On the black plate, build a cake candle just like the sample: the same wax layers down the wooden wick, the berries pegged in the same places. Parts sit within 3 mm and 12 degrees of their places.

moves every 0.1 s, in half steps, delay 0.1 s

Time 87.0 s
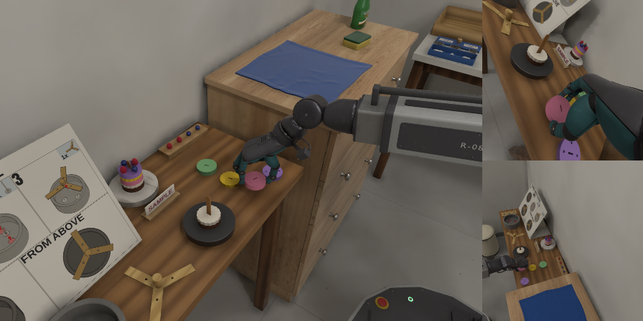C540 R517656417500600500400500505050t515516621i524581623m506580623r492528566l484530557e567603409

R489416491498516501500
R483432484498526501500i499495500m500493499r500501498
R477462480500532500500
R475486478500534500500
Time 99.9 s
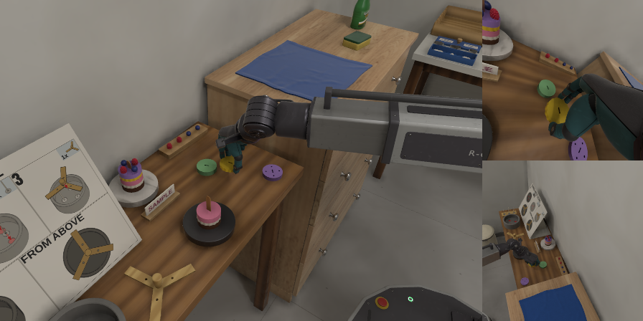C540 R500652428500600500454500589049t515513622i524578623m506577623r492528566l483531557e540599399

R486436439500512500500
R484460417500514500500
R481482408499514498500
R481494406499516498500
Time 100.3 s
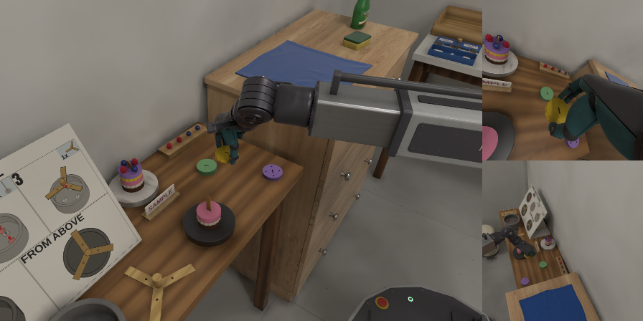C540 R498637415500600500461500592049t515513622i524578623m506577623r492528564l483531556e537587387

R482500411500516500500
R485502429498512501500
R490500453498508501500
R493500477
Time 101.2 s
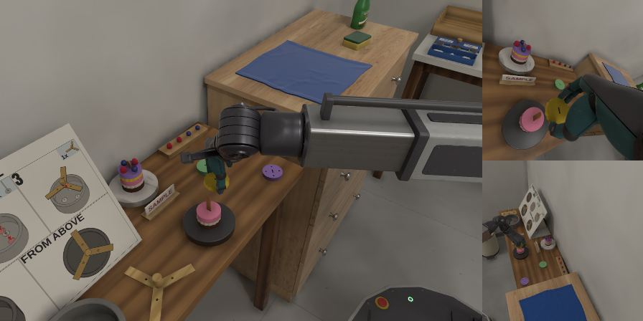C540 R494636393500600500473500596049t515513622i524578623m506577623r492528564l483531556e530587368

hold
hold
hold
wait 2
R487510491499500498500
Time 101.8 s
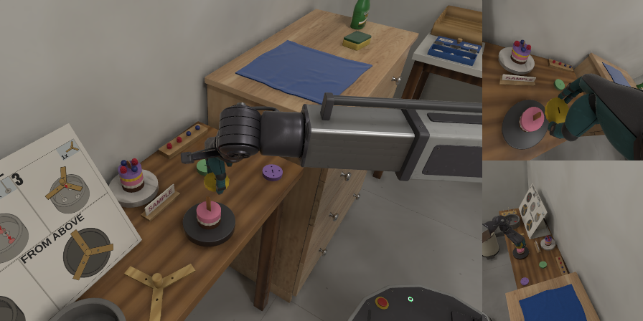C540 R494636393500600500473500596049t516513622i524578623m506577623r492529563l483531556e530587368

R477520480
R477526480t499514497
R485526486498498501500
R492516494
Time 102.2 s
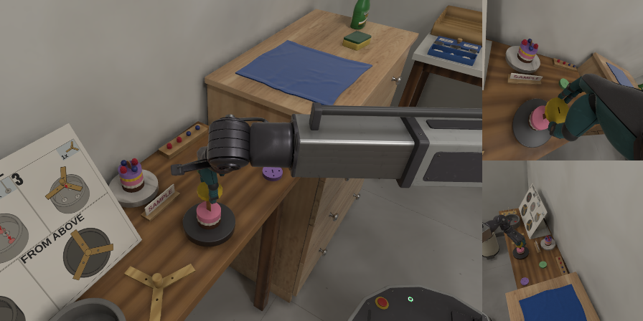C540 R490641389501600500473500596049t516513622i524578623m506577623r492529563l483531556e526590365

hold
hold
R501502502
R501504502
R501504502
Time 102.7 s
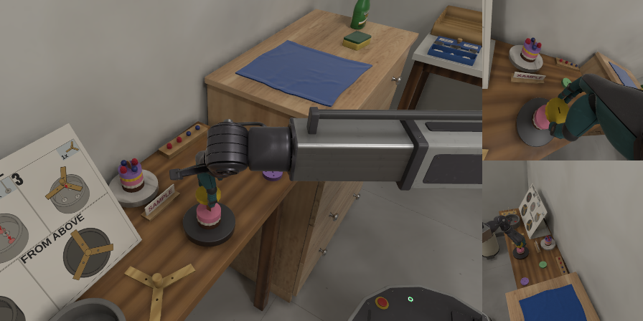C540 R490642389500600499472501596049t515514622i524578623m506578623r492529563l483531556e526591364

R499504502
hold
hold
R501500502t501514497
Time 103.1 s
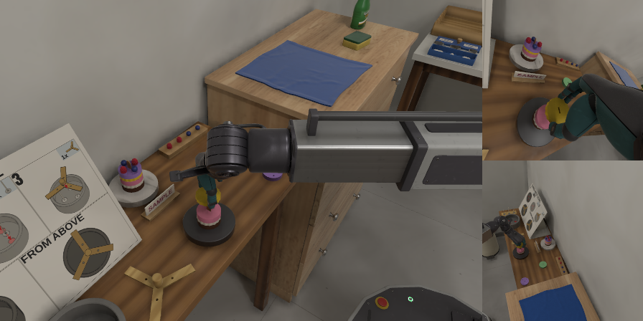C540 R490643388500600499472501596049t515514622i524578623m506578623r492529563l483531556e526592364

hold
R501502502
R501512502
R499526502
R499538502
R501542502
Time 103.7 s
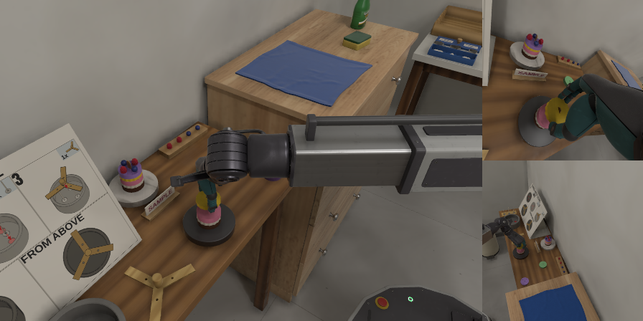C540 R490647388500600499472501596049t515514622i524578623m506578623r492529563l483531556e526595364

R501534502
R501522502
hold
R501502502
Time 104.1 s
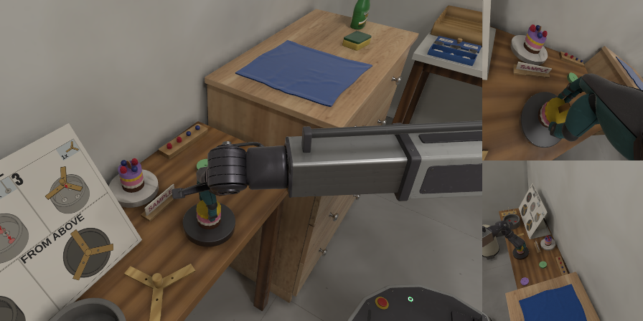C540 R490654388500600499472501596049t515514622i524578623m506578623r492529563l483531556e526601364

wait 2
Rt501507499i499495499m500496499
Rt500499500i500499500m500499500r500500501
Ri500501500m500501500r500500501
Rr500500499
Rt500499500i500501500m500501500r500500499
Ri500501500m500501500r499500500
Rt500495500i500505500m500506500r500500501l500500501
Rt500493500i500509500m500509500r500500503l500499505
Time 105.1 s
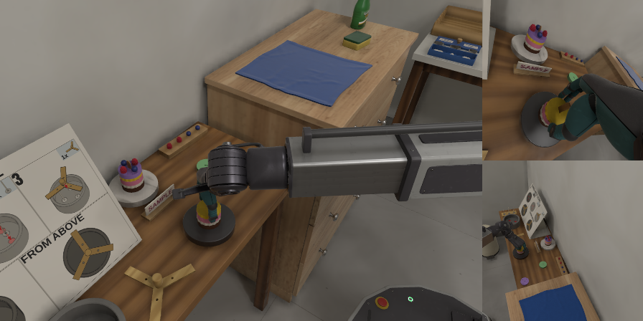C540 R490654388500600499472501596054t515511622i524581623m506580623r492529564l483531556e526601364

Rt500495500i500507500m500507500r499501509l500500509
Rt500499500l500501510
Rl500501507
Rt500502500r500501503l500501504
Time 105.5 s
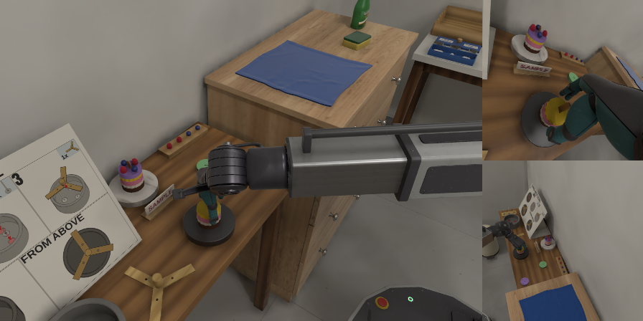C540 R490654388500600499472501596068t515506622i524589623m507588623r491530573l482531565e526601364

Rr500501503
Rr500501503l500501502
Rr500501502l500501502
Rl500501502
Rl500500502
R499488502
R499466502
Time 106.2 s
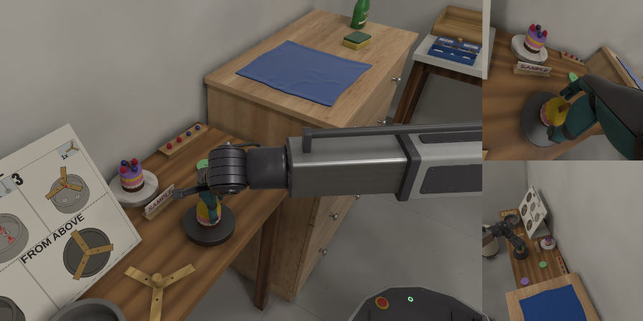C540 R490654388500600499472501596066t515507622i524589623m507588623r491531578l482533569e526601364

R508444512
R521428527
R538440545500498500500
R555472565500496500500
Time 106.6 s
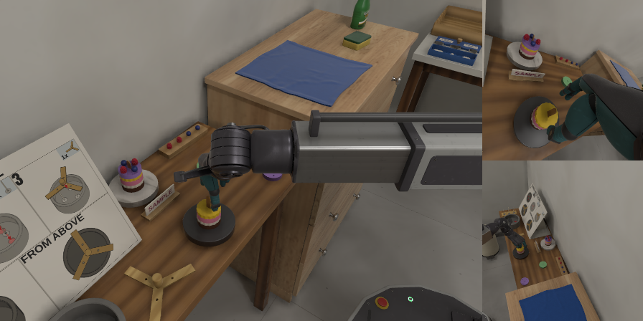C540 R492643391500600499472501596066t515507622i524589623m507588623r491531578l482532570e528592366

R562502578500496500500
R563522579502496499500
R562536578502496499500
R559542574500496500500
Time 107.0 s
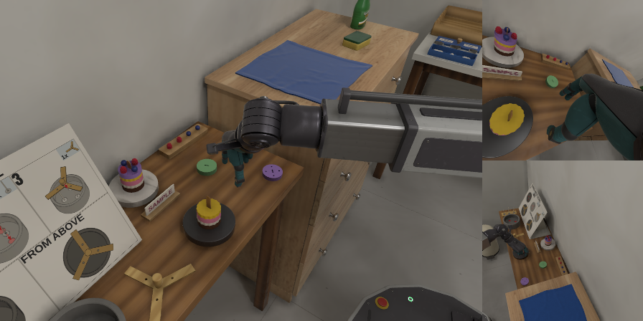C540 R505641406500600499469501595066t515507622i524589623m507588623r491531578l482532570e541590379

R559546572500496500500
R559546572502496499500
R558546570502496499500
R556544569
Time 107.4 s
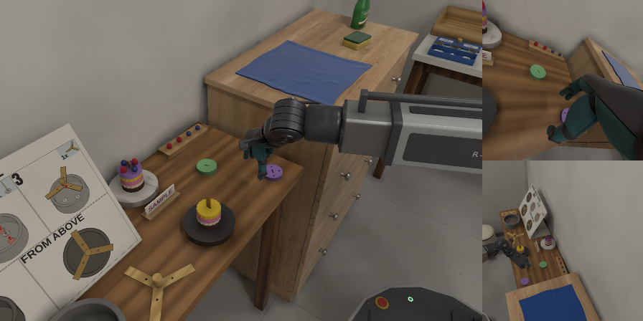C540 R518651422500600499466501594066t515507622i524589623m507588623r491531578l482532570e555598392

R549538561500498500500
R536530546
R521518527502498499500
R508508512
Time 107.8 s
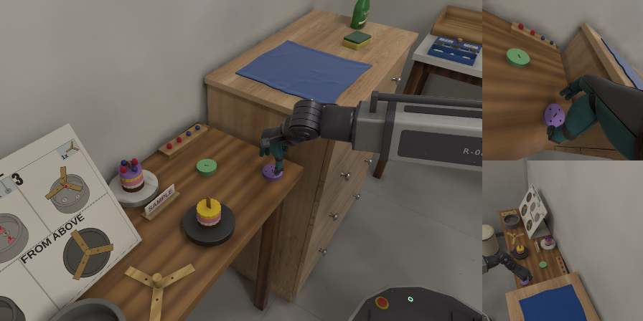C540 R528659435500600499464501593066t515507622i524588623m507588623r491531578l482532570e565605403

hold
hold
hold
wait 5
R500522500
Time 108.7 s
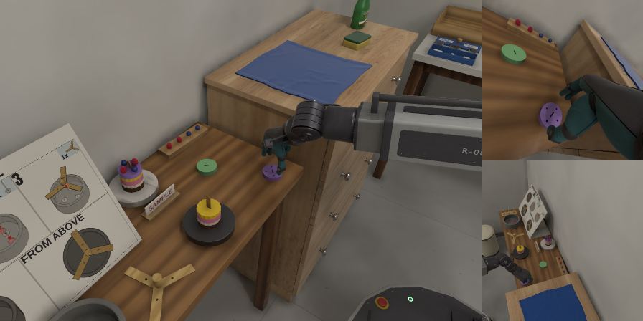C540 R529660437500600500463500593066t515507622i524588623m507588623r491531578l482532570e566606403

R502542499
R501542502
R499530502
R500516500
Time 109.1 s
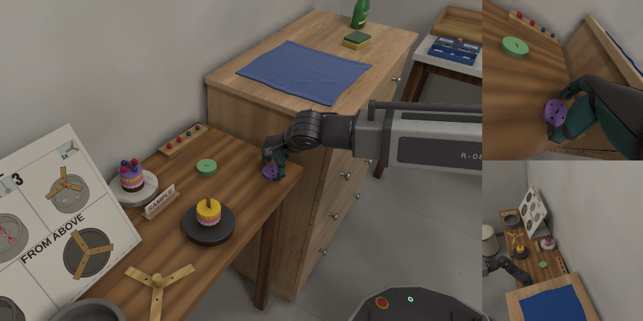C540 R530667436500600500463500593066t515507622i524588623m507588623r491531578l482532570e566611403

hold
R498504501
Rt499499500
Rt500501500i500501500m500498500
Rt500504500i500497500m500495500
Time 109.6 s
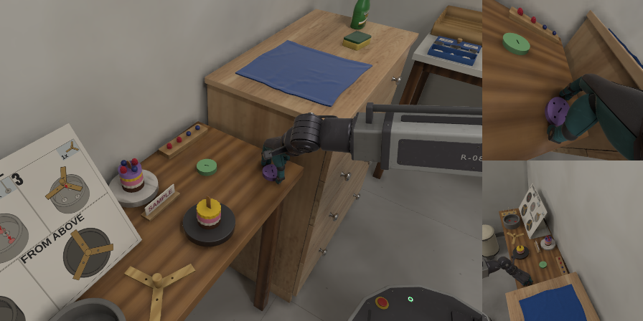C540 R530668436500600499463501593065t515508622i524589623m506588623r491531578l482532570e565613404

Rt500508500i500494500m500491500
Rt500511500i500491500m500489500
Rt500511500i500490500m500495500
R499504502i500496500m500495500
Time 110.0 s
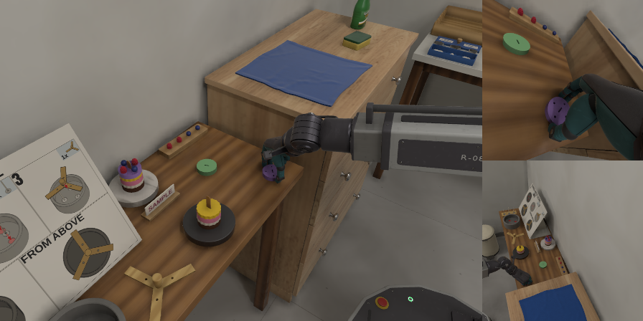C540 R530668436500600500463500593053t515512622i524581623m506580623r491531578l482532570e565613404

Rt500497500m500498500
Rt500502499i499499500m500496499r500500499
Rt500508499i499496500m500494499r500499496l501499497
Rt501513498i499494499m500493498l502499496
Rr500499496
Rt500514497i500492499m500490498r500499496l502500496
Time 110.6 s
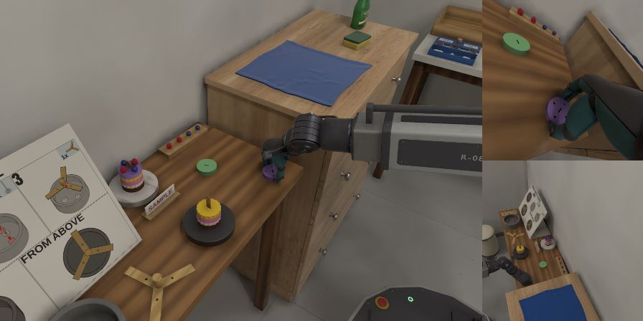C540 R530668436500600500463500593050t515513622i524578623m507578623r492531576l482531567e565613404

Rt500514498r500499496l501499496
Rr500499496l501499496
Rr500499496l501499496
R499502502r500499496
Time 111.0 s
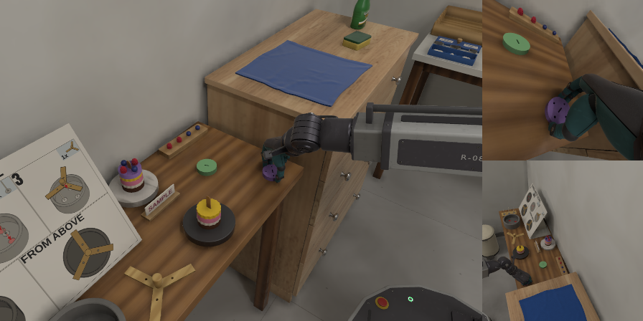C540 R530668436500600499463501593049t515513622i524577623m507578623r492530572l483530562e565613404

R499488502r500499496l500500498
R499468502r500499496l500501498
R500442500
R500422500r500500496l500501499
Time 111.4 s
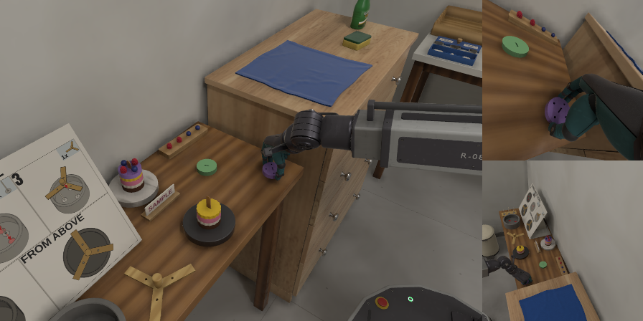C540 R529665437500600500463500593049t515513622i524577623m507577623r492528568l483530559e566610404

R495412497500498500500
R487408491500494500500
R471420473500484500500
R454436457500474500500
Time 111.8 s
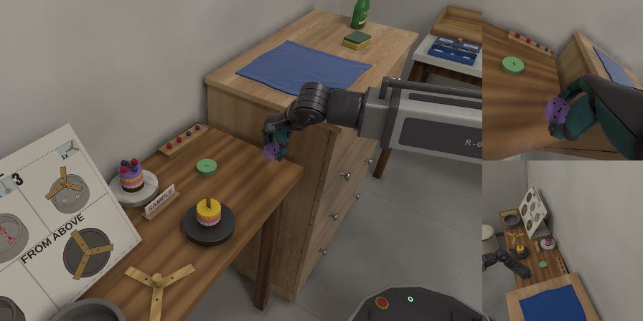C540 R528646435500600500462500592049t515513622i524577623m507577623r492528565l483531557e566595403

R445462447500468500500
R442480444500466500500
R439492443500466500500
R440498445498466501500
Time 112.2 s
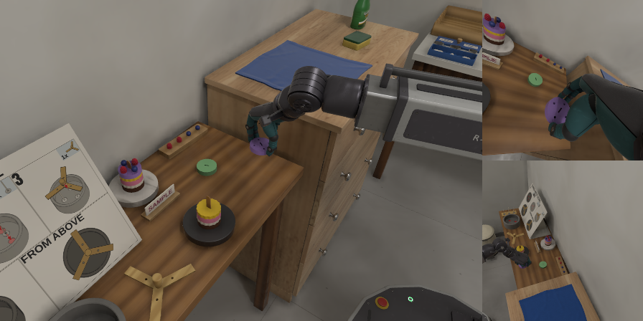C540 R518636424500600501442500581049t515513622i524577623m507577623r492528565l483531557e560587397

R442500444498466501500
R441500442498466501500
R439500443499466502500
R440502445499466502500
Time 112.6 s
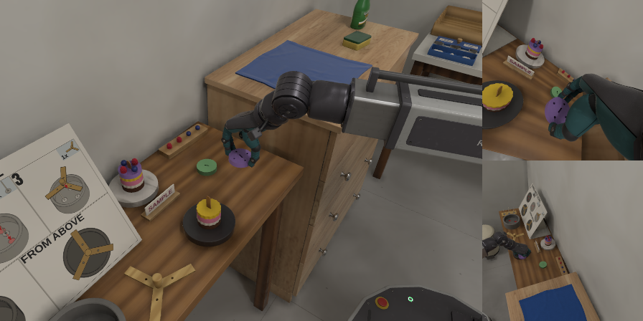C540 R505636411501600500423500564049t515513622i524577623m507577623r492528565l483531557e552586391

R442502446498466501500
R447500449498468501500t502514497r500501498l501500500
R457500460498476501500
R469500472498482501500
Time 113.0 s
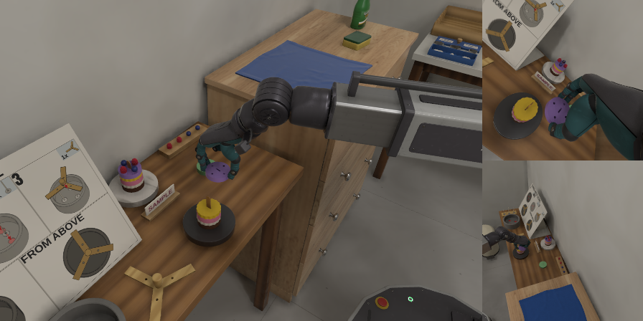C540 R493636399501600500410501543049t515513622i524577623m507577623r492528564l483531557e543586386

R484500488
hold
R501500502501500502500
Rt499514497
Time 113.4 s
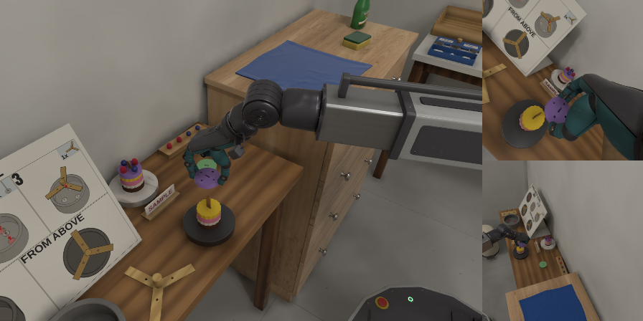C540 R488636395501600500407501536049t516513622i524577623m507578623r492529564l483531556e540586385

hold
hold
hold
hold
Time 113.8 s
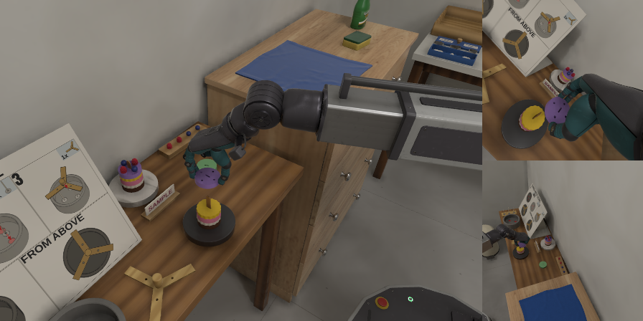C540 R489636395500600500407500536049t515513622i524577623m507578623r492529564l483531556e540587385

hold
R502512485499496498500
R502522470501494498500
R502526470501496498500
R503526480501498498500
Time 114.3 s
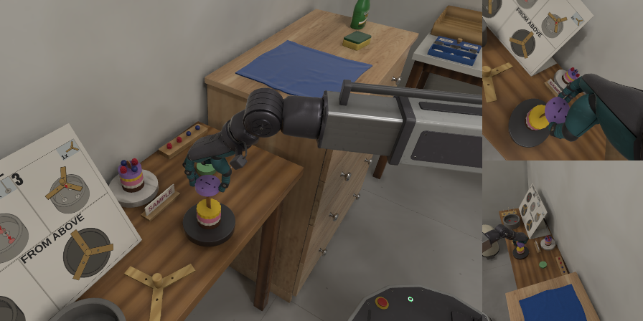C540 R489639390501600501406501533049t515513622i524577623m507578623r492529564l483531556e541588382

R502516491
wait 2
R499500502
hold
R499504502
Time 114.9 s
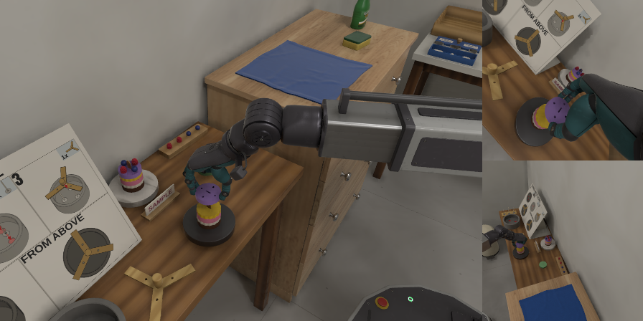C540 R489642388502600502405501533049t515513622i524577623m507578623r492529564l483531556e540591380

R501506502
R501506502
R499506502
hold
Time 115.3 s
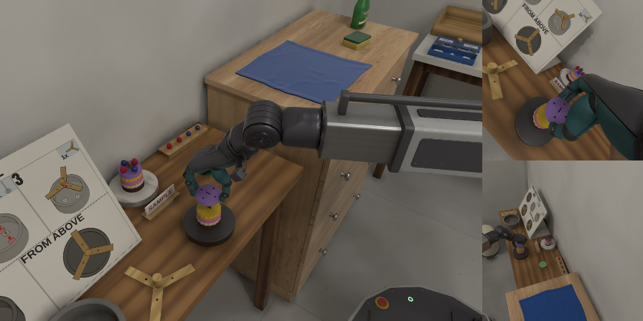C540 R489643388502600502405501533049t515513622i524577623m507578623r492529564l483531556e540592380

hold
hold
R501510502
R501520502
R500528500
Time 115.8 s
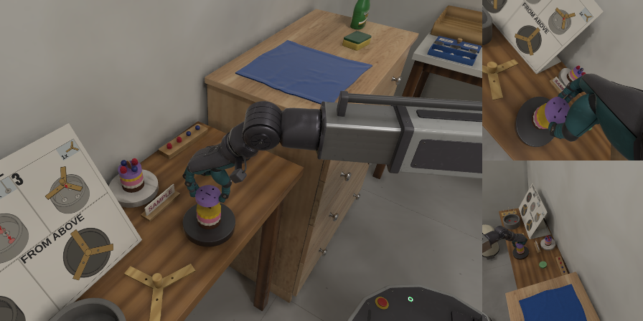C540 R489645389502600502405501533049t515513622i524577623m507578623r492529564l483531556e540593380

R500532500
R501528502
R499518502
hold
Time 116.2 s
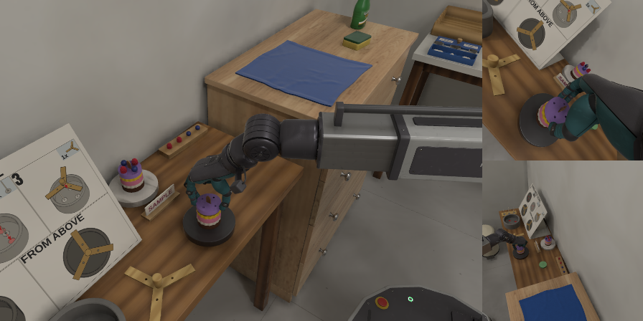C540 R489651388502600502405501533049t515513622i524577623m507578623r492529564l483531556e540598380

R501502502
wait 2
Rt500507499i499496500m500495499r500500499
Rt500499500i500499500m500501500r500500501
Ri500501500r499500500
Rr500500499
Rt500499500i500501500m500501500r500500499
Ri500501500
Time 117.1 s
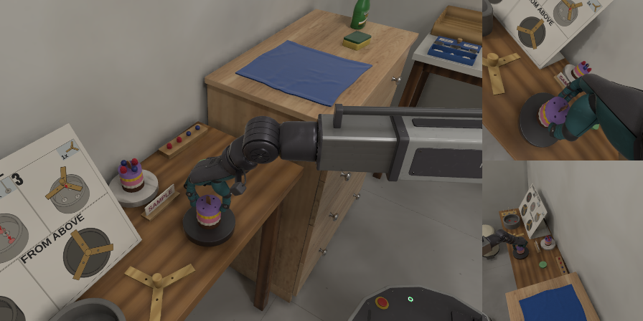C540 R489652388502600502405501533053t515511622i525579623m507580623r493529565l483531556e540599380

Rt500495500i500505500m500505500r500500501l500500501
Rt500493500i500509500m500509500r499501505l499500502
Rt500496500i499507500m500507500r499501506l499500508
Rl500499508
Rt500501500r500501504l500500507
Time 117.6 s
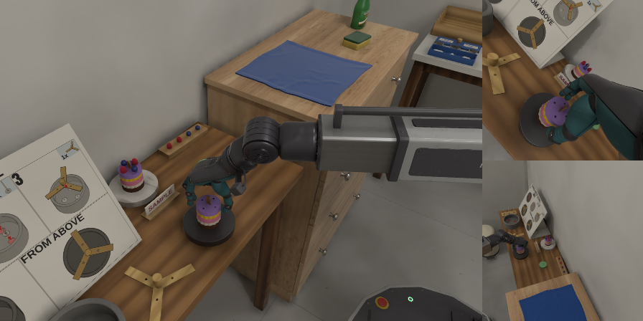C540 R489652388502600502405501533067t515506622i524587623m507588623r492530570l482531561e540599380

Rr500501503l500500505
R499492502r500501503
R499478502m499500500r499501503l500501502
R501462502r499501503l500501502
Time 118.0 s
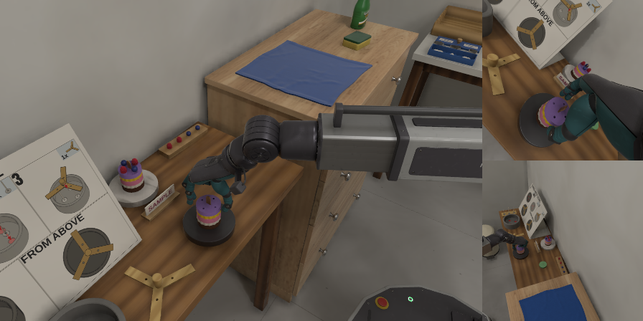C540 R489651388502600502405501533066t515506622i524588623m507588623r492531575l482530567e540599380

R500450500l500501502
R500450500r500500502l500501502
R499460502l500501502
R499476502
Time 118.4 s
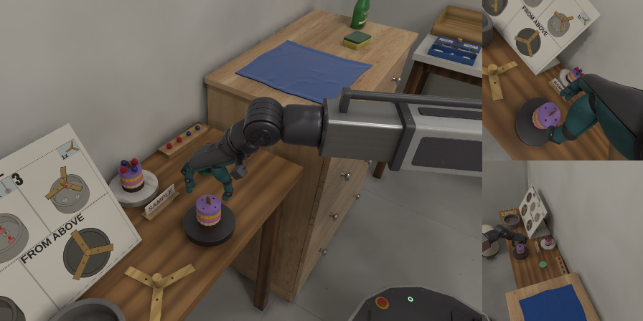C540 R489640388502600502405501533066t515506622i524588623m506588623r491532578l482532569e541591380

R499490502
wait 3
Ri500501500m500499500
Rt500497500i498505499m499489498
Rt500491500i495510498m499468488
